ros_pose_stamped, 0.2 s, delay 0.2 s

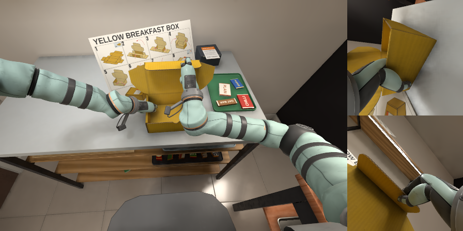R 539 -70 1090, 95 0 -31, 31 -1 95, 0, tips 13 33 104, 17 43 106, 4 44 105. L 520 76 880, 51 6 -85, -12 99 0, 4, tips 10 -33 103, 18 -50 104, 4 -51 105. Base. Camera 110 -5 1403, 58 -4 -81, -7 -100 1
right_pose: {position: {x: 0.5385, y: -0.0705, z: 1.0898}, orientation: {x: 0.573, y: 0.570, z: 0.418, w: 0.414}}
right_gripper: {position: 0.0000}
right_thumb: {thumb_x: 0.0133, thumb_y: 0.0333, thumb_z: 0.1042}
right_index: {index_x: 0.0168, index_y: 0.0435, index_z: 0.1058}
right_middle: {middle_x: 0.0035, middle_y: 0.0442, middle_z: 0.1048}
left_pose: {position: {x: 0.5196, y: 0.0762, z: 0.8800}, orientation: {x: -0.059, y: 0.961, z: 0.017, w: 0.269}}
left_gripper: {position: 0.0043}
left_thumb: {thumb_x: 0.0101, thumb_y: -0.0333, thumb_z: 0.1034}
left_index: {index_x: 0.0176, index_y: -0.0497, index_z: 0.1040}
left_middle: {middle_x: 0.0042, middle_y: -0.0508, middle_z: 0.1054}
base: {forward: 0.0000, left: 0.0000, turn_left: 0.000}

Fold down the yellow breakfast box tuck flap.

right_pose: {position: {x: 0.5581, y: -0.0705, z: 1.0566}, orientation: {x: 0.536, y: 0.537, z: 0.461, w: 0.460}}
right_thumb: {thumb_x: 0.0164, thumb_y: 0.0481, thumb_z: 0.0987}
right_index: {index_x: 0.0168, index_y: 0.0305, index_z: 0.0998}
right_middle: {middle_x: 0.0039, middle_y: 0.0367, middle_z: 0.1010}
left_pose: {position: {x: 0.5199, y: 0.0763, z: 0.8758}, orientation: {x: -0.058, y: 0.960, z: 0.017, w: 0.274}}
left_gripper: {position: 0.0000}
left_thumb: {thumb_x: 0.0137, thumb_y: -0.0507, thumb_z: 0.0962}
left_index: {index_x: 0.0174, index_y: -0.0429, index_z: 0.1019}
left_middle: {middle_x: 0.0042, middle_y: -0.0407, middle_z: 0.1009}
